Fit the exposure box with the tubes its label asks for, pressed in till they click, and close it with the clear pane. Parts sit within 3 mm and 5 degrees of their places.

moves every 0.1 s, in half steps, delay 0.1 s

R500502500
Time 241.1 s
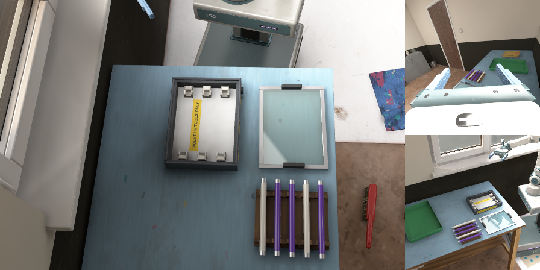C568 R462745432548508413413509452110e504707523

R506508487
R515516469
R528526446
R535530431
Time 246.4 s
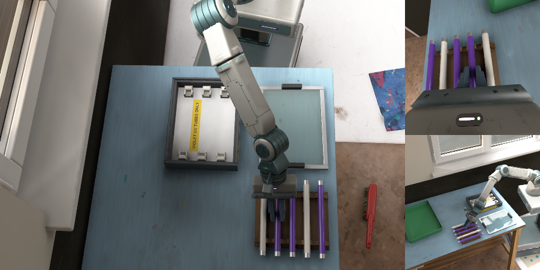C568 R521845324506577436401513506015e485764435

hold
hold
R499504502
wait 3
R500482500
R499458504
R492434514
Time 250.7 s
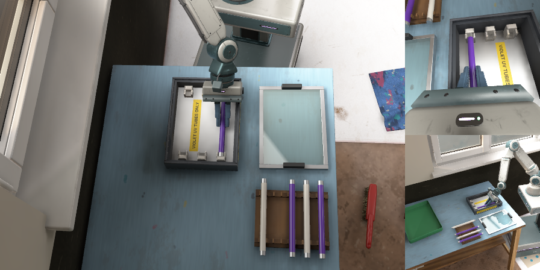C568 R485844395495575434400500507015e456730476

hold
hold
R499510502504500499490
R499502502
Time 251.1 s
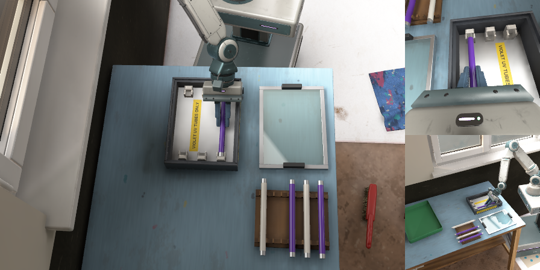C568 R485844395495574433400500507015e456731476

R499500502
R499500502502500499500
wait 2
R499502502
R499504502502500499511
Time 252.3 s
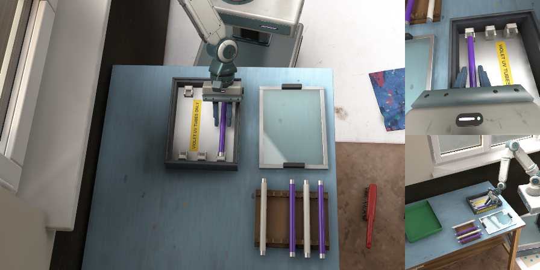C568 R485844395496575434400500507026e457730476

hold
hold
R500482500
R501456498
R504434495
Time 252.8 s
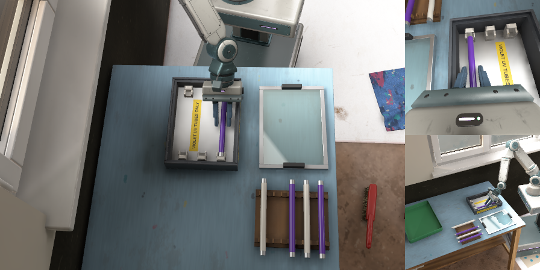C568 R485841395496575434400500507026e460726480

R510428488501500498500
R526436462501500496500
R542448435501500496500
R552466415502500494500
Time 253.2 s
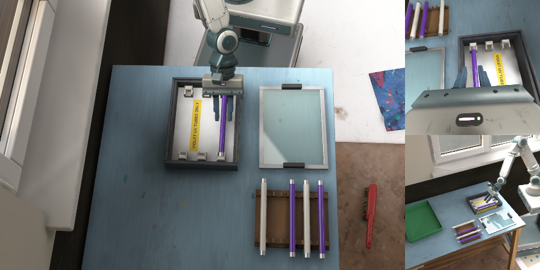C568 R488827390497576435400502507026e476718483

R555480412500498494500
R555492412499500496500
R553498411501500496500
R555502412502500494500
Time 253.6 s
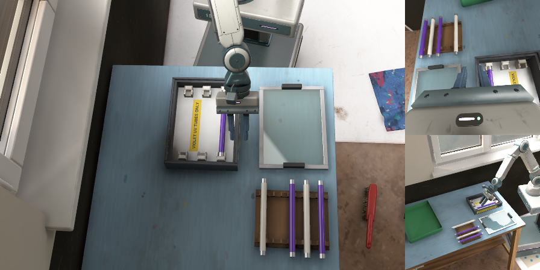C568 R499822371499576435400505507026e486721472

R552504413502500494500
R553504411501500496500
R556504410499500496500
R555506412500500494500
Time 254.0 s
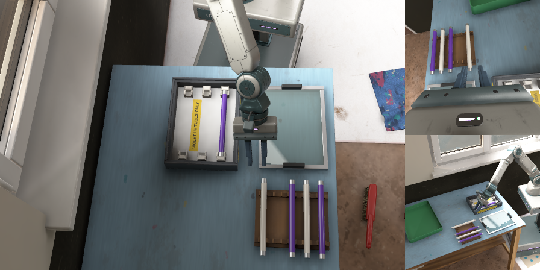C568 R511823351502577436401508506026e483733457

R555508412500500494500
R552514413502500494500
R551520419501500496500
R542530433499500496500
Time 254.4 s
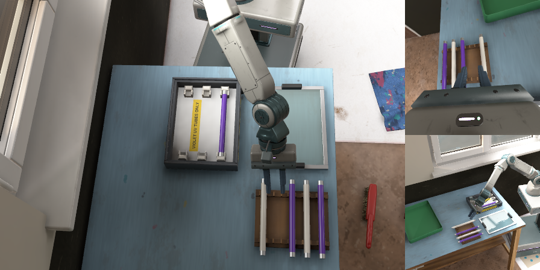C568 R522825333505578437401512507026e486749443

R535538450
R523542471499500498500
R512538487
R503524497
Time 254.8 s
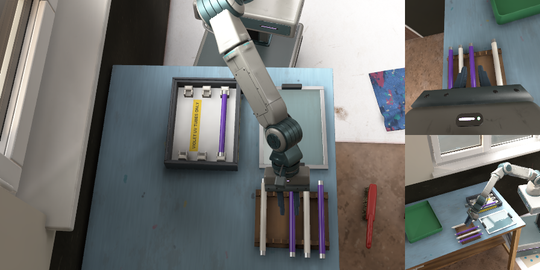C568 R528832324507577437401514507026e490759436

R502512501500500500500
hold
hold
R500502500
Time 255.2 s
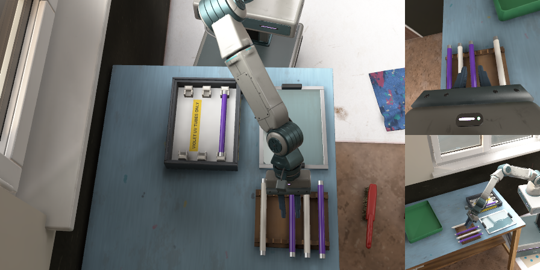C568 R529835323507577437401514506026e490760436

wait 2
R502516499
R505530497498500501500
R507542498
R504540499
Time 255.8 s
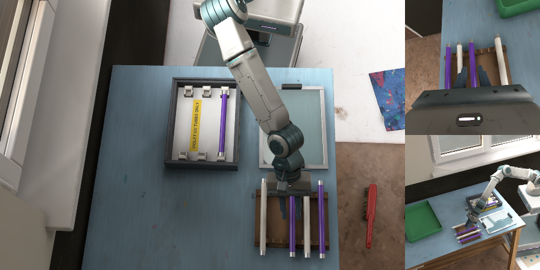C568 R530839323506577436401513506026e492762435

R504534499
R502526499
R502516501
R499510502500502500500
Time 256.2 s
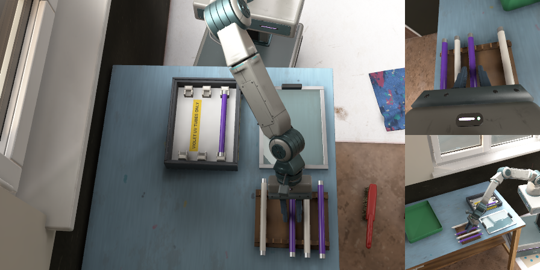C568 R530845323506577436401513506026e493765433

hold
hold
hold
R500502500500500500474
hold
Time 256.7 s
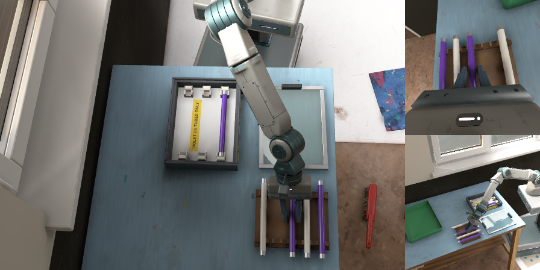C568 R530845323506577436401513507026e493764433

hold
hold
hold
hold
R500478500
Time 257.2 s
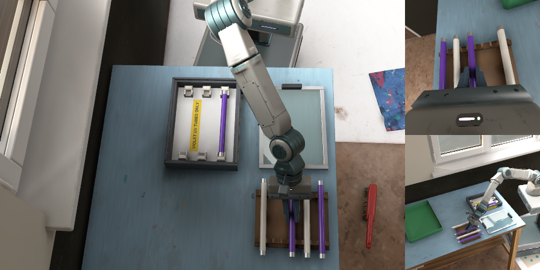C568 R530845323506577436401513507014e494765433

R499452504
R491430516499500502500
R480426534
R466436559501500504500
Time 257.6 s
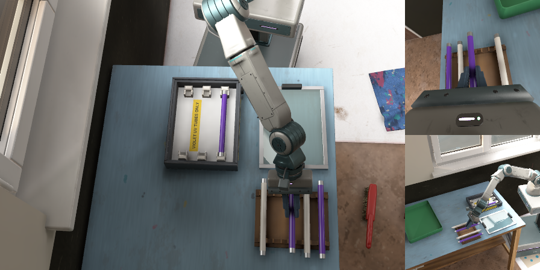C568 R529832326505577436401512507014e491756438

R451456582
R446476593501500504500
R443490596501500504500
R442498598503498505500
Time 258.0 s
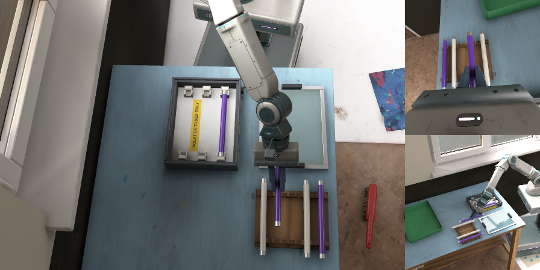C568 R518825344503577436401510507013e486737452

R438502599503500505500
R436506596501500504500
R435506594501500504500
R430506590503500505500
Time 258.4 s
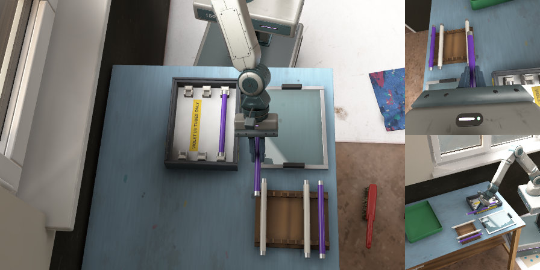C568 R505825365501577436400506507012e486724467

R427506587503500505500
R423506584501500504500
R416508580501502504500
R410514574501502504500
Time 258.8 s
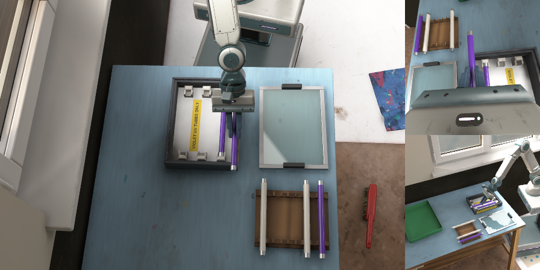C568 R489824382498578437400503507011e484717481

R409520567501500504500
R419528556
R435536544501500502500
R459542526
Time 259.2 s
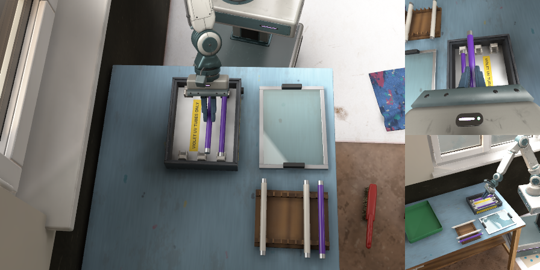C568 R473829394497578438400501507010e467719489

R484540512
R497528503499502502500
R499514502
R500506500
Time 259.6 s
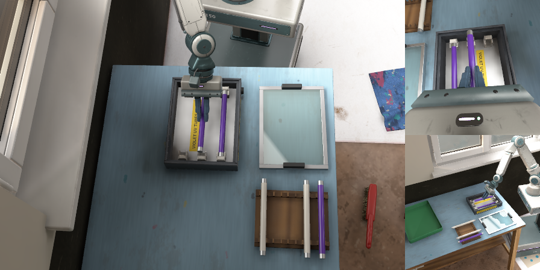C568 R471835396495578438400500507009e459723488

hold
R498504499
hold
hold
hold
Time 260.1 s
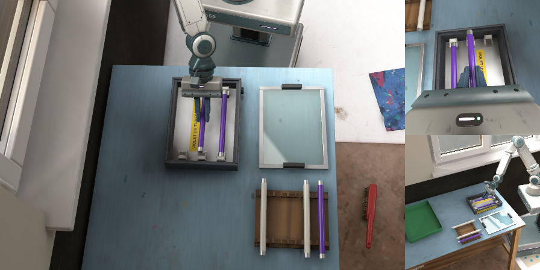C568 R471835396495578438400500507014e459723487

R501506502504498499505
R501508502508498500500
R502512501508500500500
R501518502508500500500
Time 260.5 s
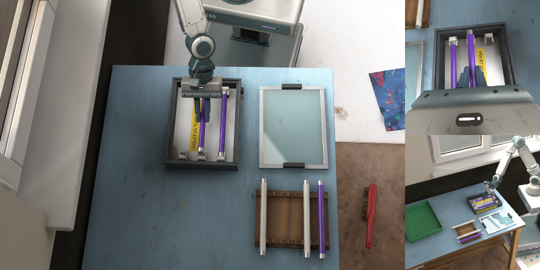C568 R471836396496581441400500507015e463722486

R499526502
R499530502
R499530502
R500526500
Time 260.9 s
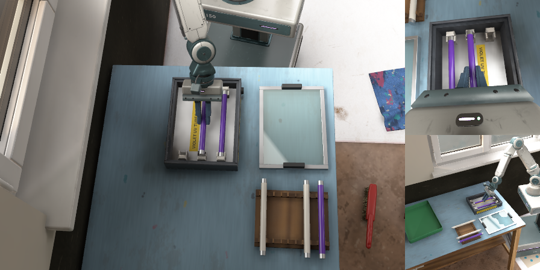C568 R471841396496582443400500506015e460725482

R500522500
R500518500
R499516502501500498500
R499516502
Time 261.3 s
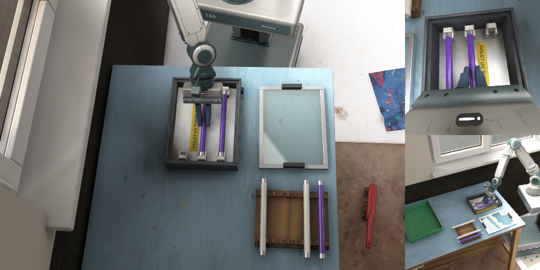C568 R471844396496582442400500506015e457727481

hold
hold
R499520502502500501490
R499522502
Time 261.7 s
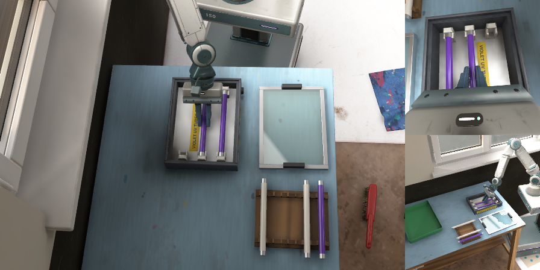C568 R471844396496581442400500506015e456728481

R499524502
hold
hold
R500512500
R500500500
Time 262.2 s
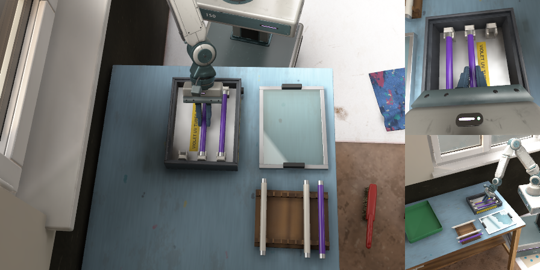C568 R471844396496581442400500506014e456728481

R500498500
hold
hold
R500500500
R500502500500500500512
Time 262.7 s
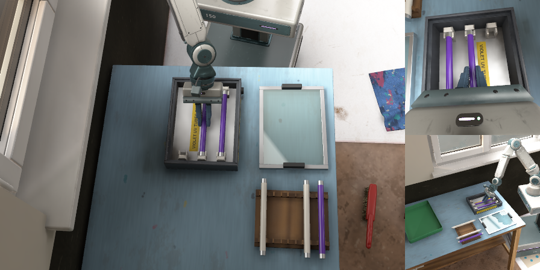C568 R471844396496582442400500506014e457727481

hold
hold
hold
hold
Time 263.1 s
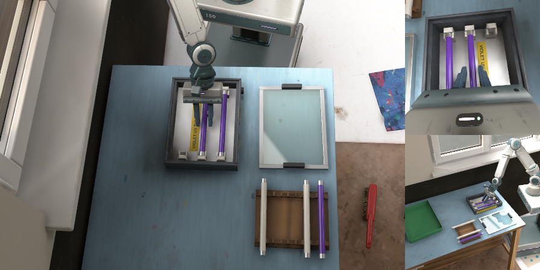C568 R471844396496582442400500506026e457727481

hold
R499480502
R502458501
R511446491501500498500
R520448481501500496500
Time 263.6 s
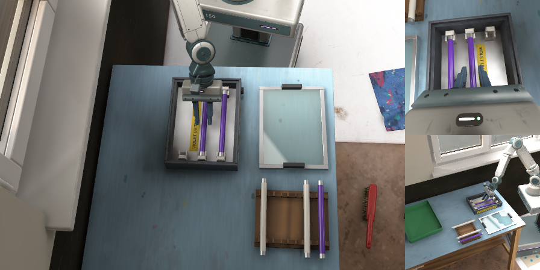C568 R471838396496582442400500506026e466721484

R529452471499500496500
R540464464497500495500
R546476457497500495500
R549484452499500496500e573500478
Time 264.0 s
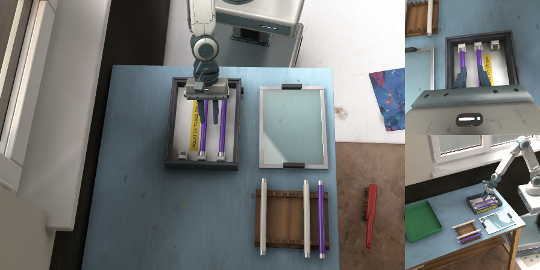C568 R478828389499581442400504506026e487716481

R561488441497500495500e567508470
R570494431498502493500e572516461
R581496424498500493500
R581500424498500493500
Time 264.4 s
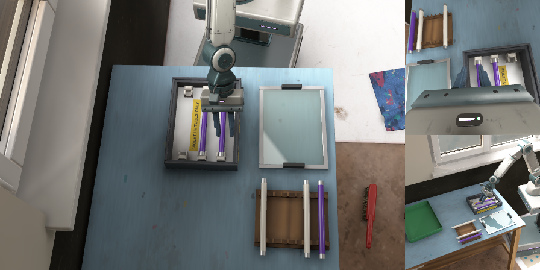C568 R491825376502581441401508507026e501719473

R579502423498500493500
R579502423498500493500
R581502424498500493500
R579502423498500493500
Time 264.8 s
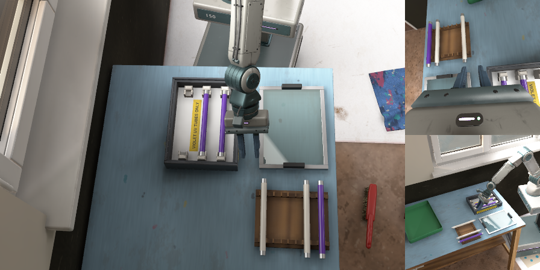C568 R507825359506580440401513507026e514727463

R579502423498500493500
R581504424498500491500
R578506425498500491500
R578508425498500491500
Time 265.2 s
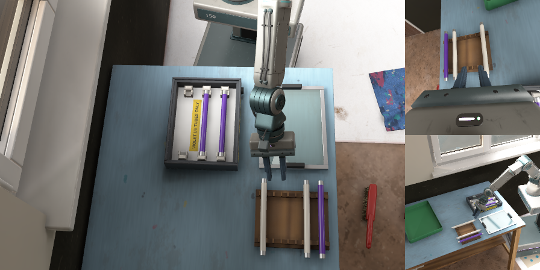C568 R524825343510579439402518507026e526739454

R578510425498500493500
R575516428498500493500
R565524440500500494500e534576462
R553530455500500494500e527568471
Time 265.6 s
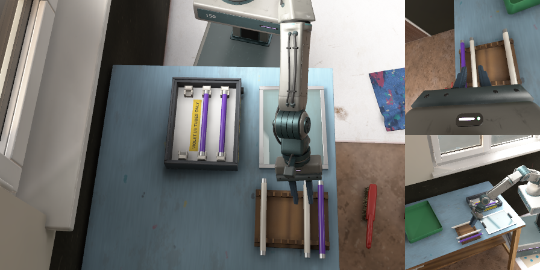C568 R540828327514578439403523507026e534755445

R537534473e516546480
R518534489499500498500e505524489
R507522498e501508496
R502512501e500502500
